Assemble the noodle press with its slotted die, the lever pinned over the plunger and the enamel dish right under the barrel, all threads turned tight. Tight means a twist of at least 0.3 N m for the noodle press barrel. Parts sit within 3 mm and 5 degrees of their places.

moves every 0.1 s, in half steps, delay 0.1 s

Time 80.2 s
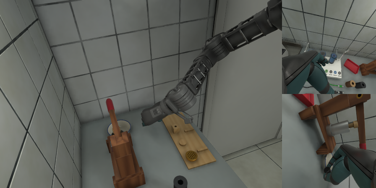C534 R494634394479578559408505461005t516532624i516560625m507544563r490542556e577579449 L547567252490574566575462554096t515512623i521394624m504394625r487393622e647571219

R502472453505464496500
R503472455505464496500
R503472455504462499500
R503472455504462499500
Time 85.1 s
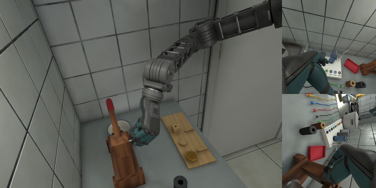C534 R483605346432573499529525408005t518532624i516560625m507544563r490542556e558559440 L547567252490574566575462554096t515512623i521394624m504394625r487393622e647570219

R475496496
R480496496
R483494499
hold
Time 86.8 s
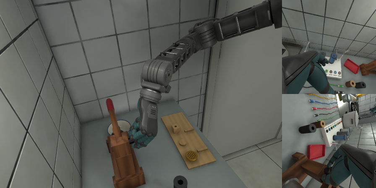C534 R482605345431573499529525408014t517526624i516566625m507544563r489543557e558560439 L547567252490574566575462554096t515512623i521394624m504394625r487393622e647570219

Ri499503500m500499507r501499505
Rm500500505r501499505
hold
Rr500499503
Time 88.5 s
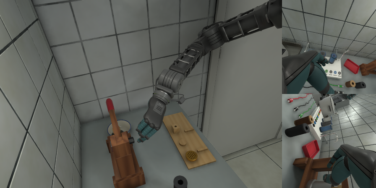C534 R487617360434575492493483402011t515528624i515565626m506543574r490540566e574569456 L547567252490574566575462554096t515512623i521394624m504394625r487393622e647570219

R477536547472526498500
R478538551472526495500
R480536555470526497500
R479534561470526497500
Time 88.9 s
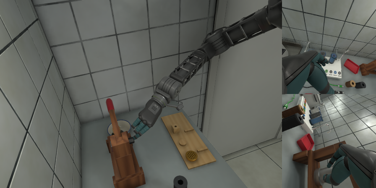C534 R482624369434574488475463410011t515528624i515565626m506543574r490540566e582576457 L547567252490574566575462554096t515512623i521394624m504394625r487393622e647570219

R485536564470524497500
R486534569472524498500
R487534573472526498500
R490534573472526495500
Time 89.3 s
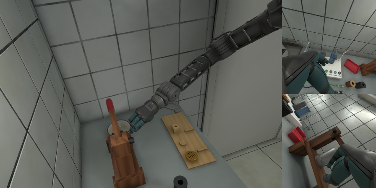C534 R478631382433573484459446426011t515528624i515565626m506543574r490540566e590582457 L547566252490574566575462554096t515512623i521394624m504394625r487393622e647570219

R491534575472526495500
R491532575470526497500
R494534572472526498500
R493534568473524497500
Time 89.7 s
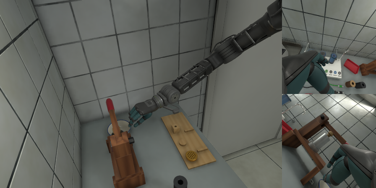C534 R476638398432571481446434448011t515528624i515565626m506543574r490540566e596587457 L547566252490574566575462554096t515512623i521394624m504394625r487393622e647570219

R492532558476522497500
R492526545477520499500
R494522532482516497500
R494518524487512498500
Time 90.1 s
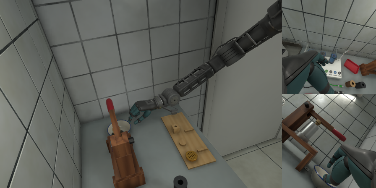C534 R474644410431569479438428470011t515528624i515565626m506543574r490540566e598590455 L547567252490574566575462554096t515512623i521394624m504394625r487393622e647570219

R493510517492508499500
R497506508
R500502503497502500500
hold
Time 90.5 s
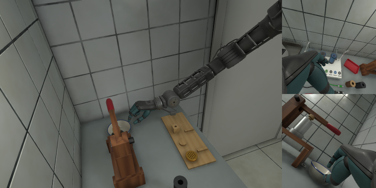C534 R473647414430568478435427479011t515528624i515565626m506543574r490540566e598591453 L547567252490574566575462554096t515512623i521394624m504394625r487393622e647570219

R500500500
hold
R497502500
R492514497
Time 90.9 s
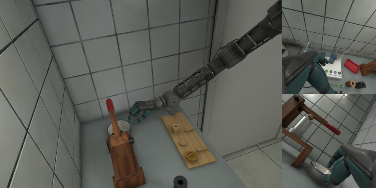C534 R473647414430568478435427480011t515528624i515565626m506543574r490540566e598591453 L547567252490574566575462554096t515512623i521394624m504394625r487393622e647570219

R485526495501500502500
R483528493
R488522495t500505500i500493499
R493514498499498498500
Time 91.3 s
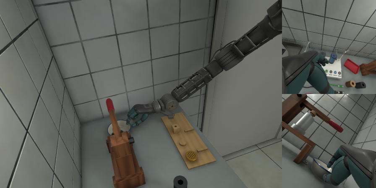C534 R470652413429567478436426480011t515528624i515565626m506543574r490540566e594592449 L547566252490574566575462554096t515512623i521394624m504394625r487393622e647570219

R497508500i500493500
R498504501500500500500t500504500i500496500
R500502500501502502500t500504500i501495500
Rt500504500i501494500
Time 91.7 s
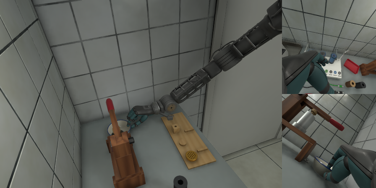C534 R470653413430567478436426480001t515534624i516557626m506543574r490540566e592591448 L547567252490574566575462554096t515512623i521394624m504394625r487393622e647570219

Rt500504500i501495500
Rt500504500i501495499
Rt500503499
Rt500507498i501491497m500500498r500500498
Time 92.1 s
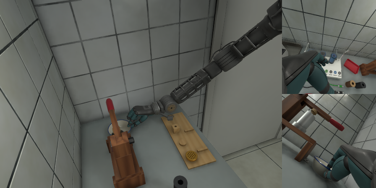C534 R470653413429567478436426480000t515537625i517554626m506543574r490540566e592592447 L547567252490574566575462554096t515512623i521394624m504394625r487393622e647570219

Rt501511496i502488496m500500497r500500497
R500494500t501511496m500500497
R502484499t501513496m500500497r500500497
R507466499i501489496m500500497r500500497
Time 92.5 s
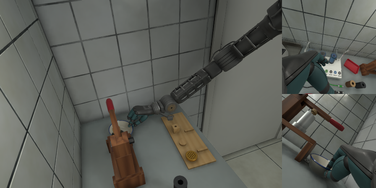C534 R470653413429567478436426480000t515537624i518551626m506543572r490540563e592592447 L547567252490574566575462554096t515512623i521394624m504394625r487393622e647570219

R516446500m500500497
R533434498t504512496m500500497r500500497
R554438492
R575460485t505512496i502490496m500500497r500501497
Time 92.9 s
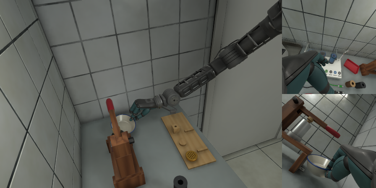C534 R475641413429568479436426480000t513538624i517551625m506543568r490540559e600592453 L547566252490574567575462554096t515512623i521394624m504394625r487393622e647570219

R588484476
R591506467m500500497r500501498
R588522457
R574530445
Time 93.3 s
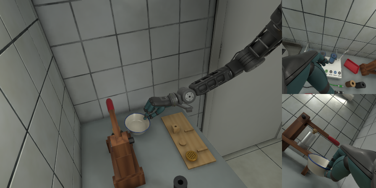C534 R493639407430568479435426479000t515538624i518551625m506543565r490541557e621598452 L547567252490574566575462554096t515512623i521394624m504394625r487393622e647570219

R560532431m500501499r500502499
R538532419
R514530410499500498500
R484524410
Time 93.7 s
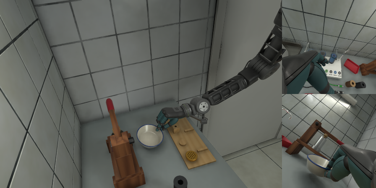C534 R504646393429567479436426480000t515538624i518551625m506544563r490543556e632604442 L547567252490574566575462554096t515512623i521394624m504394625r487393622e647570219

R459518414
R444514427
R440510441
R445508458
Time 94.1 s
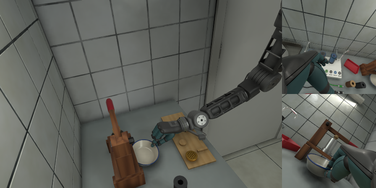C534 R495650376430568478435426480000t515538624i518551625m506544563r490543556e626610425 L547566252490574566575462554096t515512623i521394624m504394625r487393622e647570219

R454506469
R467504481t505512496m500501499
R481502487
R492502494e487498503
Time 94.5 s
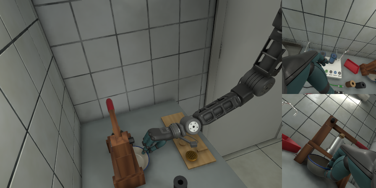C534 R486651370430568479435426480000t515538624i518551625m506545563r490543556e615610419 L547566252490574566575462554096t515512623i521394624m504394625r487393622e647570219

hold
hold
hold
hold
R497498500497504500500
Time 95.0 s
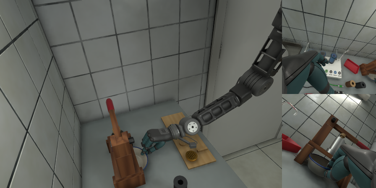C534 R486652369430568478435426480000t515538624i518551625m506545562r490543556e614610419 L547567252490574566575462554096t515512623i521394624m504394625r487393622e647571219

R496500501494510500500
R492500499492516497500
R486502499488522495500
R482502497486526496500
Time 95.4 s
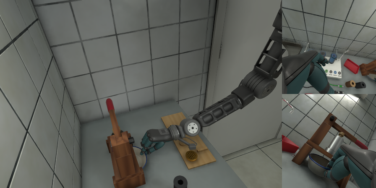C534 R485652370429568481433427487000t515538624i518551625m506545562r490543556e615611413 L547567252490574566575462554096t515512623i521394624m504394625r487393622e647571219

R478502496489524496500
R479504494492518497500
R480504496493512498500e482494471
R487506498e483498493
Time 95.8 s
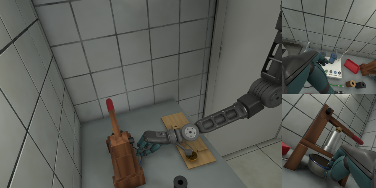C534 R481652369429569486430428504000t516538624i518551625m506545562r490543556e615610398 L547567252490574566575462554096t515512623i521394624m504394625r487393622e647571219

R493504498500504500500e490500504
hold
R499500498500500500500
Rt505513496i500491497
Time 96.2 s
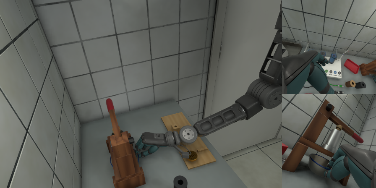C534 R479653369428569488430429508000t516538624i518551625m506545562r490543556e612610397 L547567252490574566575462554096t515512623i521394624m504394625r487393622e647571219

hold
hold
hold
R501500502t503510497i501493498
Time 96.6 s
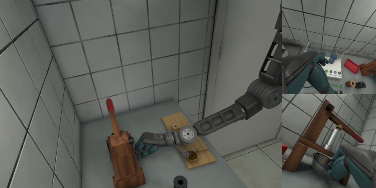C534 R479653369428569488430429507000t517538625i517551626m506545562r490543556e612610398 L547567252490574566575462554096t515512623i521394624m504394625r487393622e647571219

Rt500503499i500498499
Rt500499500i500501500
Rt500497500i500504501
Rt500497499i499506500
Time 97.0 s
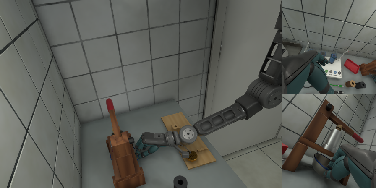C534 R479653369428569488430429507000t516535625i517551625m506545562r490543556e612610398 L547567252490574566575462554096t515512623i521394624m504394625r487393622e647571219

Rt500494499i498516500m500499505r500498504
Rt499494499i497517499m500498507r500497506
Rt499498500i499510498m500499508r500498507
Rt499502500i500500499r500499506
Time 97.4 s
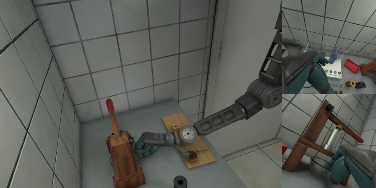C534 R479653369428569488430429507008t516530624i515562626m506544567r490541559e612610398 L547567252490574566575462554096t515512623i521394624m504394625r487393622e647571219

Rm500501503r500500504
R497498500i500496500m500500502r500500503
Ri500498500m500500502
Rm500500502
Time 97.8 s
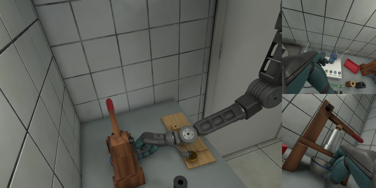C534 R479653369428569488430429507007t515532624i515562625m506544572r490541565e612610398 L547567252490574566575462554096t515512623i521394624m504394625r487393622e647571219

Rm500500502
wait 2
R500500500504494502500
R503500500508490503500
R503502503514484504500
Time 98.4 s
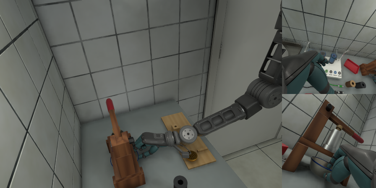C534 R479653369428568487431428506006t515532624i515562625m506544574r490541566e612610399 L547566252490574566575462554096t515512623i521394624m504394625r487393622e647571219

R504502502515482505500
R504500502512484505500
R503502500510488502500t500504500i500496500
R502502499506490500500
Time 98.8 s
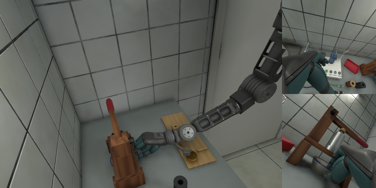C534 R479653369427567486433426491006t515532624i515562625m506544574r490541566e610610409 L547567252490574566575462554096t515512623i521394624m504394625r487393622e647571219

R500500500t500504500
Rt500504500i501496500
R502500499501500502500t500504500i501496500
Rt500504500i501496500
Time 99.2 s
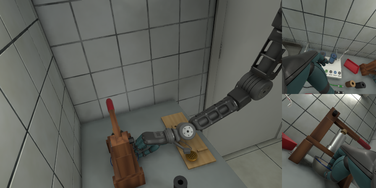C534 R480654369428568484434426486000t515536624i516558625m506544574r490541566e609610412 L547567252490574566575462554096t515512623i521394624m504394625r487393622e647571219

Rt500504500i500497500
Rt500503499i500496499m500500499
Rt500504498i500495498m500500497r500500497
Rt500506498i501492498
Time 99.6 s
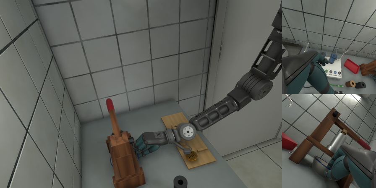C534 R480653369427567485434426486000t515539625i516556626m506544574r490541566e609610412 L547567252490574566575462554096t515512623i521394624m504394625r487393622e647571219

R500500497m500500497r500500497
R498500494m500500497r500500497
R496500490i501494498m500500497
R496500490
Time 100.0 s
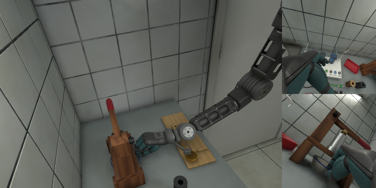C534 R480653369428567485434426486000t515539624i516554626m506544570r490541562e609610412 L547567252490574566575462554096t515512623i521394624m504394625r487393622e647571219

hold
hold
Rm500500499r500501499
hold
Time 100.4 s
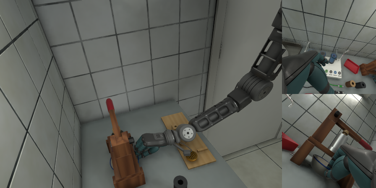C534 R479654367428567485434426486000t515539624i516554626m506544568r490541561e608610411 L547567252490574566575462554096t515512623i521394624m504394625r487393622e647571219

hold
R500500503
R500500506
R500500506
R500500506
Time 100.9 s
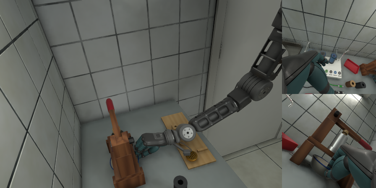C534 R479653368428567485434426486000t515539624i516554626m506544567r490542560e608610411 L547567252490574566575462554096t515512623i521394624m504394625r487393622e647571219

hold
R500500503
hold
hold
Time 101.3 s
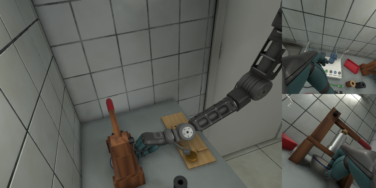C534 R479653369428567485434426486000t515539624i516554626m506544567r490542560e608610412 L547567252490574566575462554096t515512623i521394624m504394625r487393622e647571219

hold
R498500501
R498500504
R498500504t501505499i501496499
Rt500502500i500499500
Rt500499500i500501500
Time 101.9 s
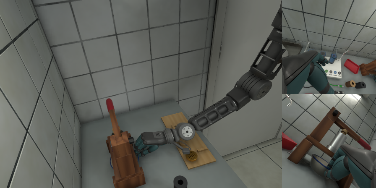C534 R479653369428567485434426486000t515539625i516554626m506544567r490542560e608610412 L547567252490574566575462554096t515512623i521394624m504394625r487393622e647571219

Rt500496500i500502500
Rt500494499i500504499
Rt500493500i499507499m500500502r500499503
Rt500496500i499505500r500499504
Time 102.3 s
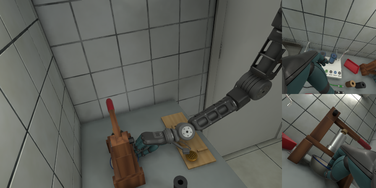C534 R479654369428567485434426486000t515536625i516556626m506544567r490542560e608610412 L547567252490574566575462554096t515512623i521394624m504394625r487393622e647571219

Rt500499500i499503500m500500502r500499505
Rm500500502
Rm500500502
Rm500500502r500500501
